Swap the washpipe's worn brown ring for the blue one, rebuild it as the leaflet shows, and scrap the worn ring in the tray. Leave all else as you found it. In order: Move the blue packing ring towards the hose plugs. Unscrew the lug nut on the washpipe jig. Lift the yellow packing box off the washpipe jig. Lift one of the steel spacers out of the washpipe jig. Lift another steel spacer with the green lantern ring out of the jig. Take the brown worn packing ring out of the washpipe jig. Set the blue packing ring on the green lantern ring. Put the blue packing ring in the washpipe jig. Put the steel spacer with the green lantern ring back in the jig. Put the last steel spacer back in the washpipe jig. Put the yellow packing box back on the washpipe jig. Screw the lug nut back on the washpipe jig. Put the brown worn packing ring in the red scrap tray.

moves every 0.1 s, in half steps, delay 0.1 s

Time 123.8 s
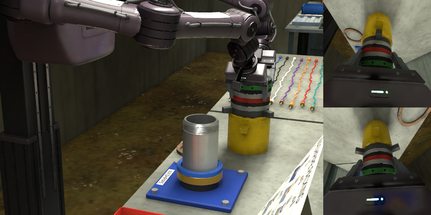C517 R566599597520581555406500535088e496533509 L574599619480580444594500467088e517514675

R500480525 L487484473
R501466523 L487470473
R499450522 L485456472
R495444518 L479450466
R484454505e499486481 L470462455
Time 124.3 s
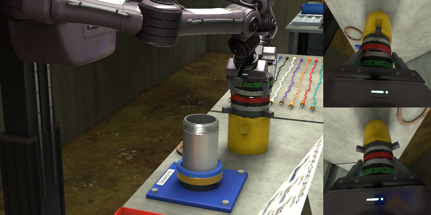C517 R567596597520581555406500535088e496531508 L574595619480581444594500467088e516513675

R475468487 L461476436
R462478464 L448486414
R452482445 L438486395
R445484437 L431488387
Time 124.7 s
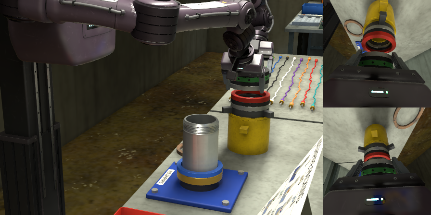C517 R561591588521581554407500535088e494529496 L569591611480581444594500467089e513514678

R442484435 L428486383
R442484435 L427488385e517498484
R442482435e446504422 L427486385e526494477
R442484435e440498425 L427486385
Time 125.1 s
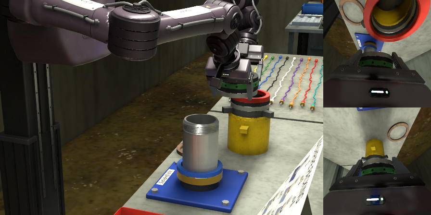C517 R548591568521581554407500536088e484532475 L556590590480581445595501467089e514514678

R442484435e434502431 L427488385
R442484435e429504438 L428488383
R442484433e424500442 L428486383
R445486437 L431486387
